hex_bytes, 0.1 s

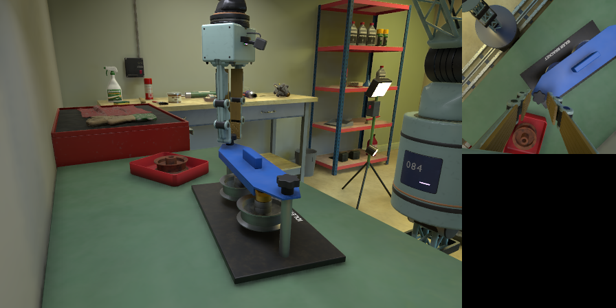R -3 154 747, 0 100 0, -47 0 -88, 44. Camera 314, 0 28 96, 100 0 0

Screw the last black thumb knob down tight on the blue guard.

8008008007FF802604BFF
